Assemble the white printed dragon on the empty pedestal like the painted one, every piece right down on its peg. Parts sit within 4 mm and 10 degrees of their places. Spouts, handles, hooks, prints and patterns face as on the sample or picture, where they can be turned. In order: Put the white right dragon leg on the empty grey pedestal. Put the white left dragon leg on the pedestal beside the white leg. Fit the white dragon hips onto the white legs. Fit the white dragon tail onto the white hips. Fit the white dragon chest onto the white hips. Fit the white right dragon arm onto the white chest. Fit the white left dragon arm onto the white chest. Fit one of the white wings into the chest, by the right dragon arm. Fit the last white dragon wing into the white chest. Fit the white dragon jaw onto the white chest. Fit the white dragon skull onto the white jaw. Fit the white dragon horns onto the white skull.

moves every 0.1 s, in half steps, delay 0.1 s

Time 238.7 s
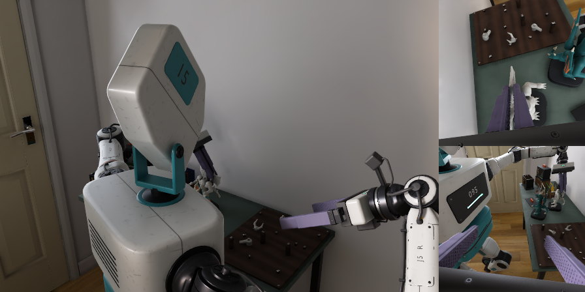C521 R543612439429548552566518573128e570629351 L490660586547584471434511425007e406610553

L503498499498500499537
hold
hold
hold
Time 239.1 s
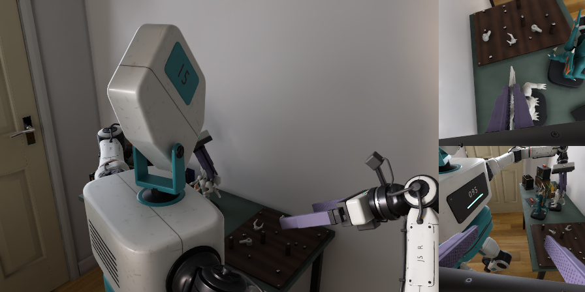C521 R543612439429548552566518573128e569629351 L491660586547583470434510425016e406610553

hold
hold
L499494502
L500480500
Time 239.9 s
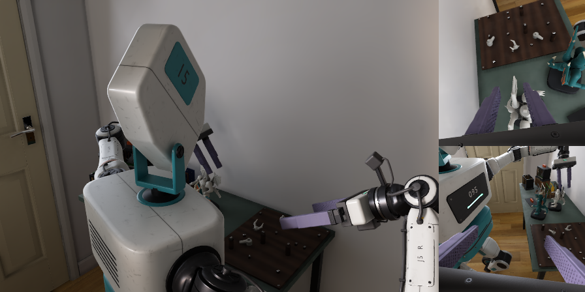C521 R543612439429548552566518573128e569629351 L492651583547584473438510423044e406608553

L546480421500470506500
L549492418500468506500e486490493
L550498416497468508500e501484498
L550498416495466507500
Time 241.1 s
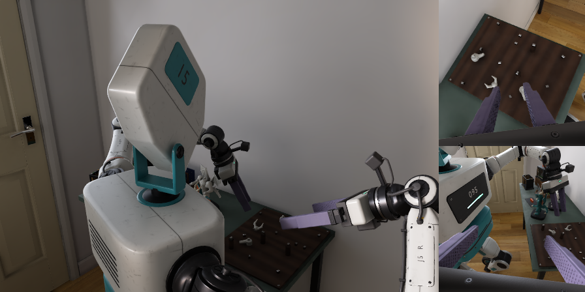C521 R543612439429548552566518573128e570629352 L521663532542591500498501400044e420600554

L513586475497490501500
L507576486500494500500
L502560494
L501540498
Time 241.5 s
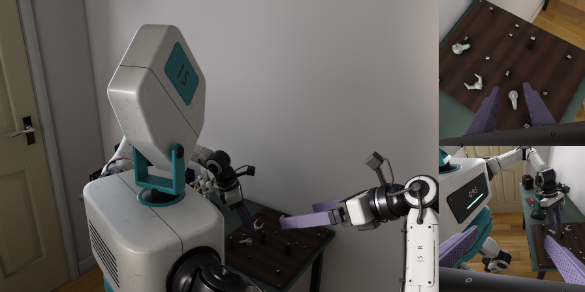C521 R543612439429548552566518573128e570629352 L524681527541591502505500400044e429603555

L500520500
L499508502
hold
hold
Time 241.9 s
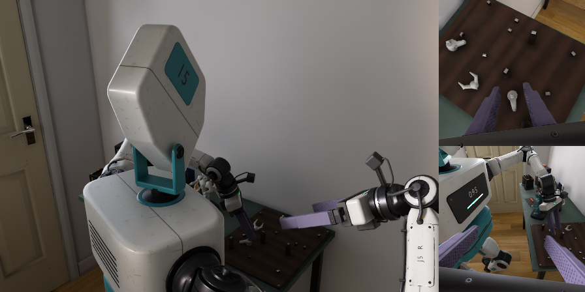C521 R543612439429548552566518573128e570629351 L524686527541591502505500400044e430605556

hold
L499510502
L497522503499500502500
L497528501
L500526500e511504500
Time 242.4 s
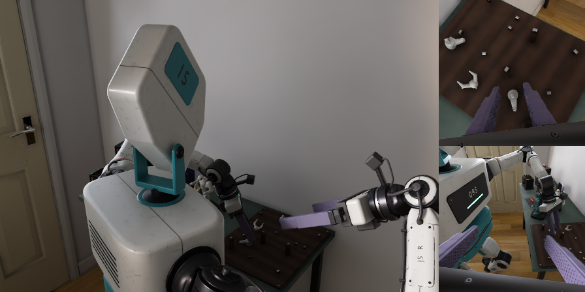C521 R543612439429548552566518573128e570629351 L524688528540591502505500400044e430606556

L500522500
L500516500
hold
hold
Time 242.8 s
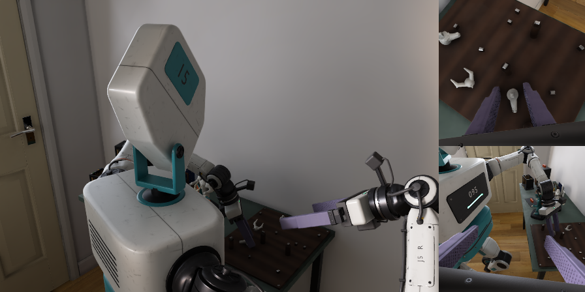C521 R543612439429548552566518573128e570629351 L524693528540592501505499400044e431608556

hold
L500500500500500500460
L500500500500500500460
L500500500500500500460
hold
L500500500500500500466
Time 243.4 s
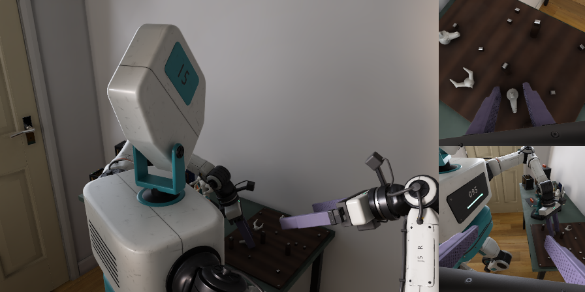C521 R543612439429548552566518573128e569629351 L524693528540591502505500400034e431608556

hold
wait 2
L500496500
L500488500
L500480500
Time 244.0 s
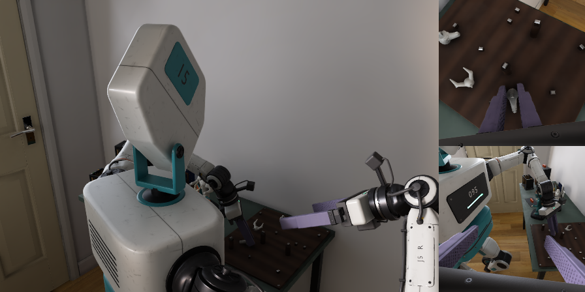C521 R543612439429548552566518573128e570629351 L524693528540591502505499400021e431608556

L500472500
L500472500
L500478500
L500486500
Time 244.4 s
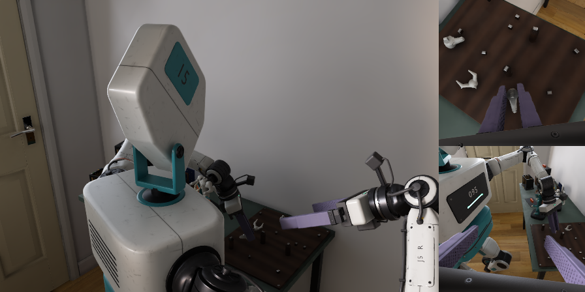C521 R543612439429548552566518573128e570629351 L524688528540591502505500400021e430606556

hold
hold
hold
L500486500
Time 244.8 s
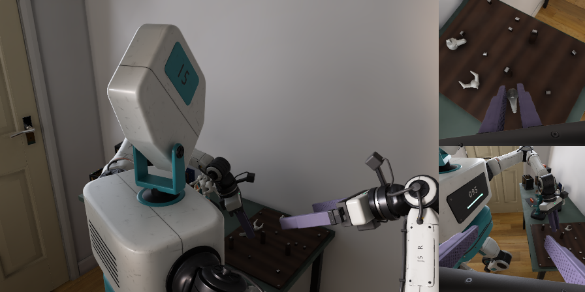C521 R543612439429548552566518573128e570629351 L524686528540591502505500400021e429605556

L499468502
L496448505500498500500
L494432511500496500500e483472494
L486420520502494501500
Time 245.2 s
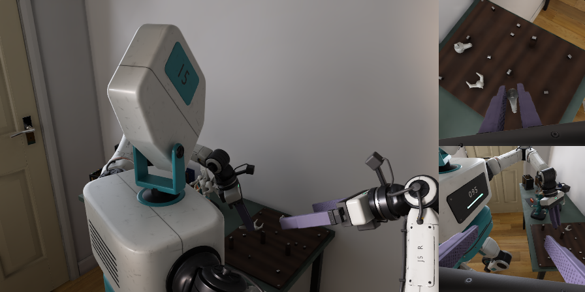C521 R543612439429548552566518573128e570629351 L523677529541591502506499400021e428603555

L478412532501492503500
L470416542499488502500
L464424553499486502500
L458434561501482503500
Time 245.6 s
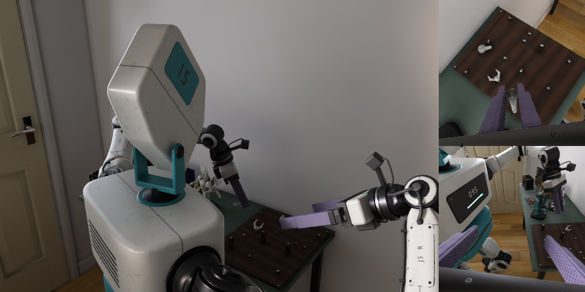C521 R543612439429548552566518573128e569629351 L518658537540592505514500401021e420599554

L453444570501480503500
L448460577501478503500e455504490
L445476582501478503500
L442488583501476503500
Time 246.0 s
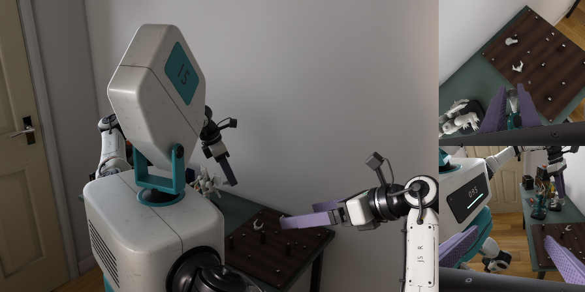C521 R543612439429548552566518573128e569629351 L507647553537592511529500404021e410599552

L441496585501476503500
L443500586502476505500
L443502586502476505500
L442510583501476503500
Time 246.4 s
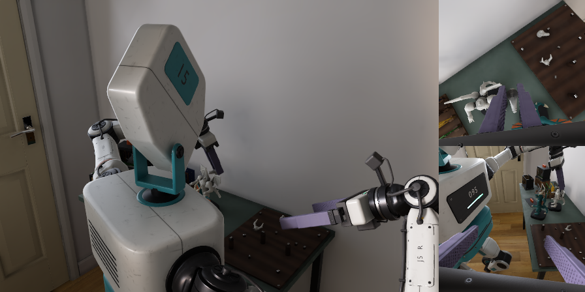C521 R543612439429548552566518573128e569629351 L494646572532593518545502411021e401604550

L446522578501476503500
L458538561501482503500
L473546539501490503500
L488540517502494501500
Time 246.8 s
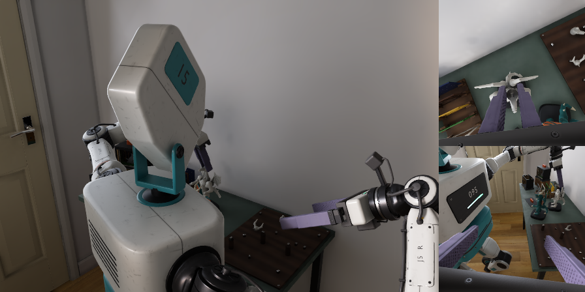C521 R543612439429548552566518573128e569629351 L484653587528593522558502419021e397609549

L498528506
L500514500
L500504500
hold
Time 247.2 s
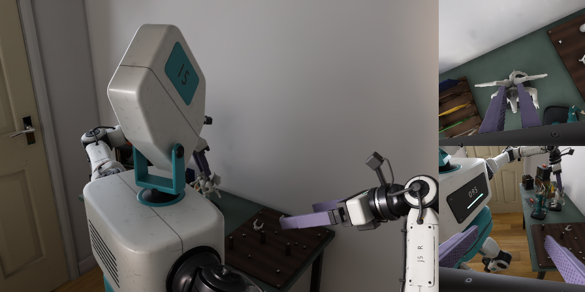C521 R543612439429548552566518573128e570629351 L483658589527593524560503420021e395611548

hold
L501502498
L501506498
L501508498
L502508501
L500508500499500497500
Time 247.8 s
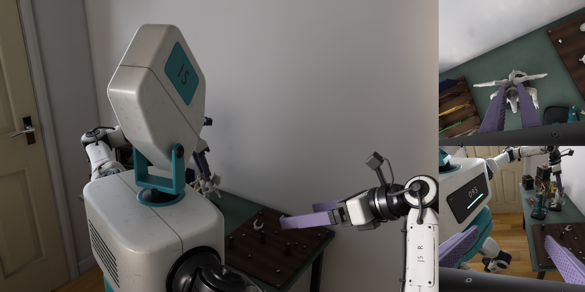C521 R543612439429548552566518573128e570629351 L483659588527593524560503420021e395611548

L496508499500500494500
L494510498501500492500
L494514498500500494500
L496518499
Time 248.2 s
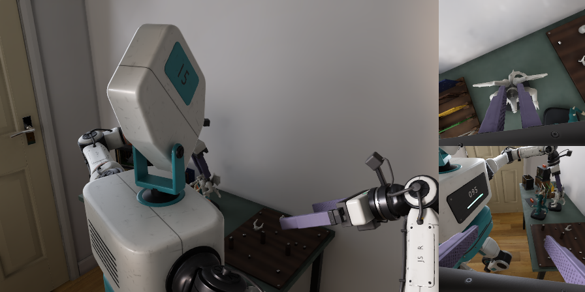C521 R543612439429548552566518573128e570629351 L483659588531592525560501420021e392613547

L498522499
L498526499
L496530499
L496534499
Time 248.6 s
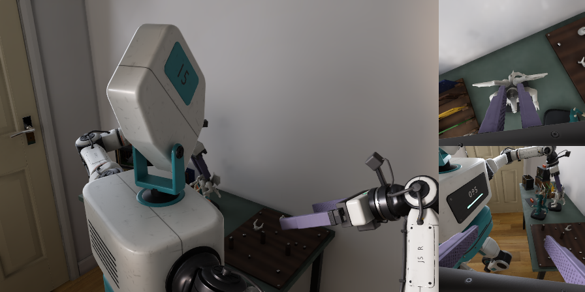C521 R543612439429548552566518573128e569629351 L483660588533591525560501420021e391614546

L501504503500500500500
L498500499497500501500
hold
hold
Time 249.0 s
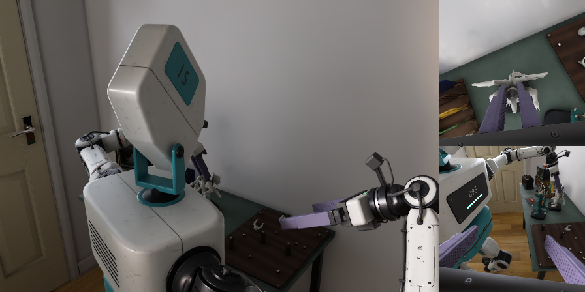C521 R543612439429548552566518573128e570629351 L483661589534591525560500420021e391614546

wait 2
L499502497499500502500
L495508496
L492516497502500501500
L492524497491500512500
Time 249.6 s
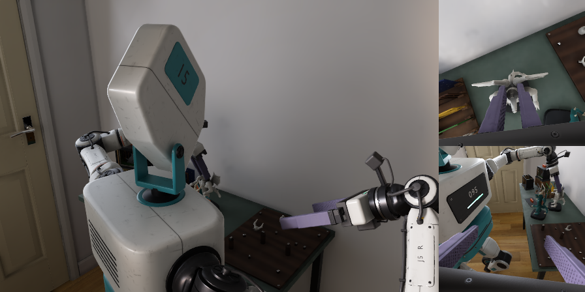C521 R543612439429548552566518573128e570629351 L482661588533591525560501420021e390614546

L492530497484500522500
L492530497495500509500
L491530497506500489500
L490530498498500499500
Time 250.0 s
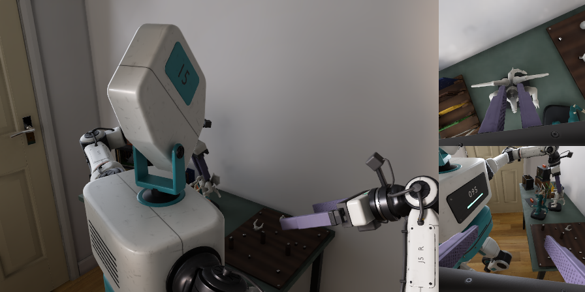C521 R543612439429547552566518573128e569629351 L482661588529593523559502420021e393613548

L492530499486500516500
L492530497493500508500
L491528497505500493500
L490528498497500503500
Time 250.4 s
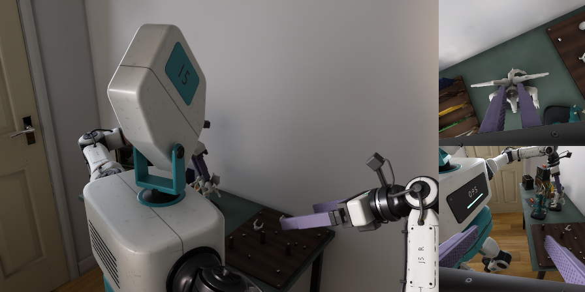C521 R544612439429547552566518573128e569629351 L482661588530592523559501419021e392613547

L496530501487500519500
L494528500495498509500
L491526497507498492500
L492524499502500494500
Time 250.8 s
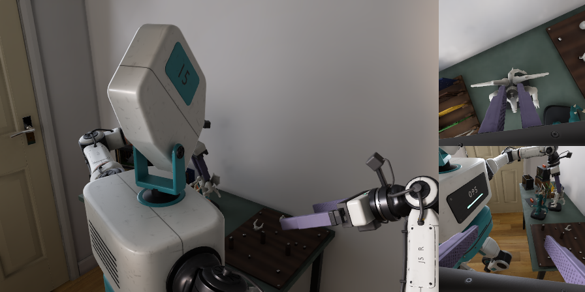C521 R543612439429547552566518573128e569629351 L482661588530593523559501419021e392613547

L496522501494500506500
L499514502
L500504500
L500502500499500502500
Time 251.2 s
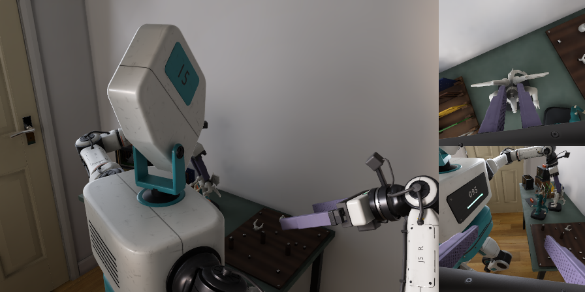C521 R543612439429548552566518573128e570629351 L482661588532592524559501419021e391614546

hold
hold
L500502500500500500510
L500502500500500500507
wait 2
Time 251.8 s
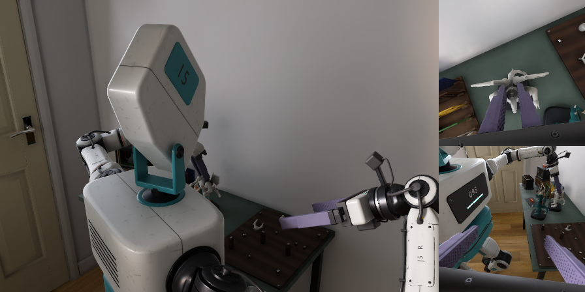C521 R543612439429548552566518573128e570629351 L482661588531592524559501419021e391614547

hold
hold
L499492502
L499478502
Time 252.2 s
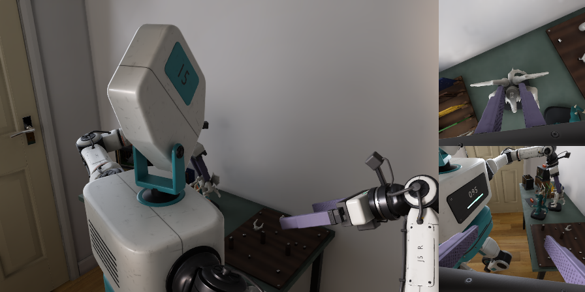C521 R543612439429548552566518573128e570629351 L482661588531592524559501419028e391614547

L507460498500498500500
L519444494501492498500
L538442488503484497500
L558456481506474494500e545460516
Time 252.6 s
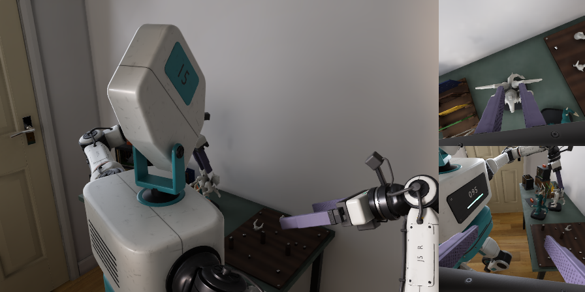C521 R543612439429548552566518573128e570629351 L485652587531591526563501422028e394612548

L572474477507468492500e557456519
L576486479507466492500e565462520
L577500477506468494500
L577502477508468495500
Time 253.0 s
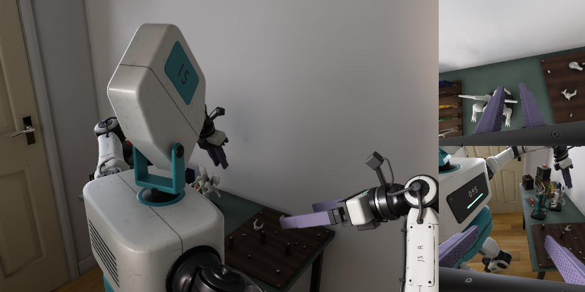C521 R543612439429548552566518573128e569629351 L500646582528588538579501439028e406603552

L575500476509466493500
L574500478509466493500
L574502478510468495500
L576506479510468497500
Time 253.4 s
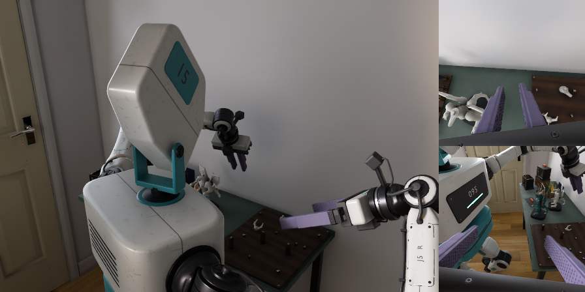C521 R543612439429548552566518573128e569629351 L517647577520584550592501461028e426596554

L577514477510466497500e615478478
L575522476510466495500
L575530476511468498500
L574542478511468498500
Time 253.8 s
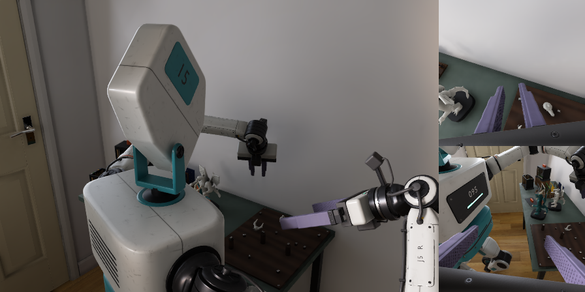C521 R543612439429548552566518573128e569629351 L534650571508580560599501487028e452592549

L571556479510470497500
L565566479509474499500
L556576482508478501500
L545586487506482500500
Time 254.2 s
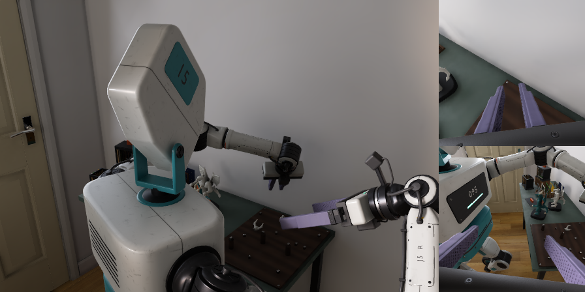C521 R543612439429548552566518573128e570629351 L549663566493575565600501509028e478599537

L531586492504488499500
L517578495503494499500
L507560498
L504540501
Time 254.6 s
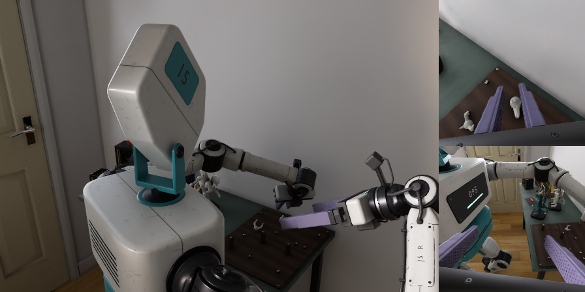C521 R543612439429548552566518573128e570629351 L555681564487573567598501518028e490612526

L502522501
L500508500
hold
hold
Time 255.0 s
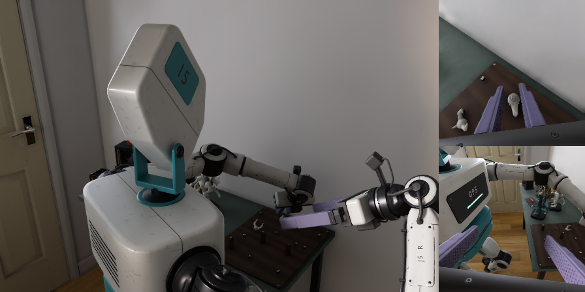C521 R543612439429548552566518573128e569629351 L555685565488573567598500518028e491615526

L500500500
L500506500500500500519
L500516500
L500524500502498501500
L500526500
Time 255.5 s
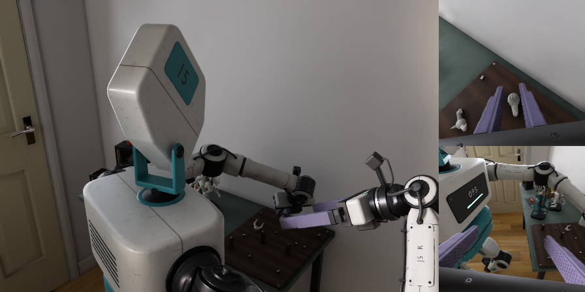C521 R543612439429548552566518573128e569629351 L555687565488573567598500518039e491616526

L500524500
L499518502
L502510501
hold
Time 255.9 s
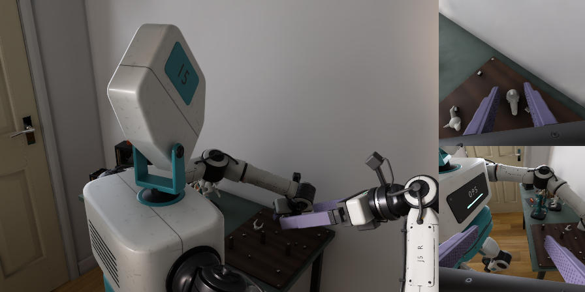C521 R543612439429548552566518573128e569629351 L555692565487573567598500519047e492620524

L500502500
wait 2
L500500500500500500460
L500500500500500500460
L500500500500500500460
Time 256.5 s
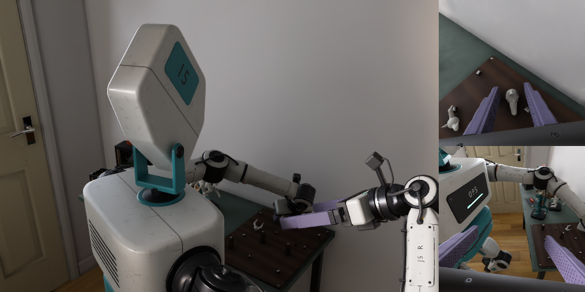C521 R543612439429548552566518573128e569629351 L555693565487573567598500519047e492620524

L501500498500500500462
hold
hold
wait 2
L500496500
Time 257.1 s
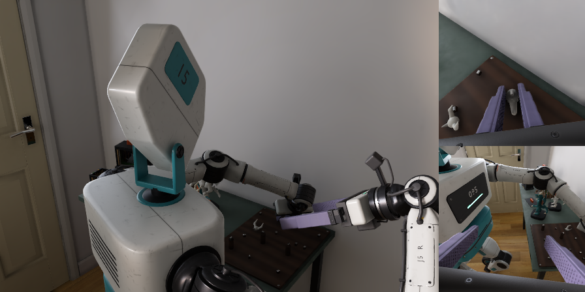C521 R543612439429548552566518573128e569629351 L555693565487573567598500519024e492620524

L500488500
L499480502
L499474502
L500472500
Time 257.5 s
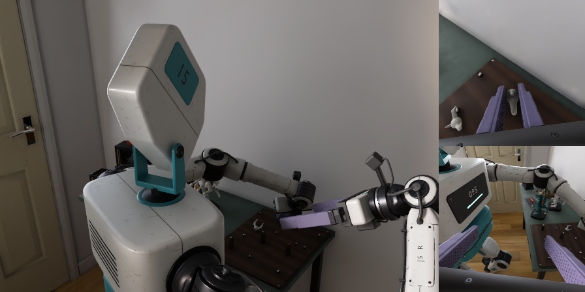C521 R543612439429548552566518573128e569629351 L555690565487573567598500519024e492619524

L500476500
L500484500500500500500
hold
hold
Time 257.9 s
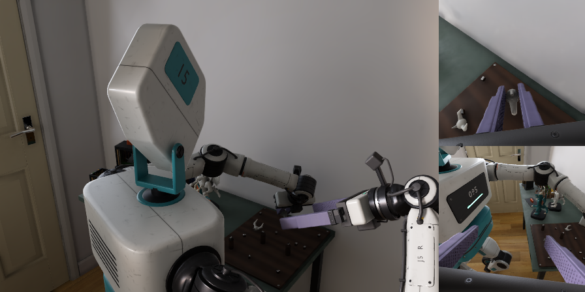C521 R543612439429548552566518573128e569629351 L555685565487573567598500519024e491616525

hold
L499486502
L497468501
L493444502500502500500
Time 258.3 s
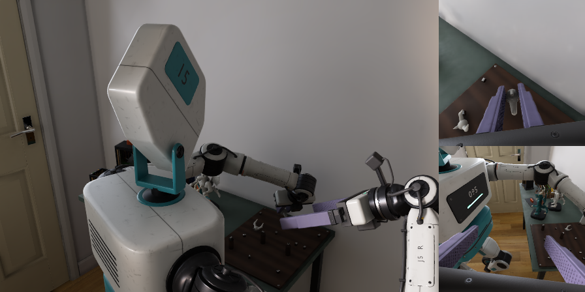C521 R543612439429548552566518573128e569629351 L555683565487573567598500519024e491615526

L486428503500506500500
L474414507498510499500e457434537
L464408512500514500500
L452410514499520502500
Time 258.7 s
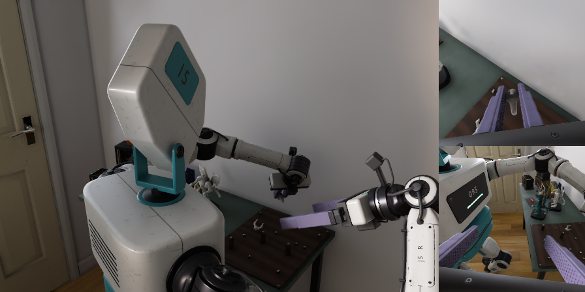C521 R543612439429548552566518573128e569629351 L551666566492573568599499512024e485604532

L441420517499524502500
L430430523500528500500
L423442525500532500500
L418456526499534502500
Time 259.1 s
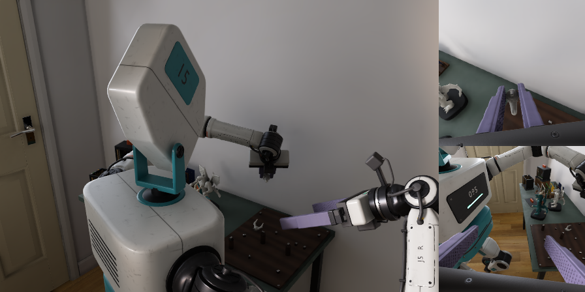C521 R543612439429547552566518573128e569629351 L537649571506573568600499492024e464592544

L416468527499534502500
L416482527499534502500
L416492527502536501500
L416500525500536500500
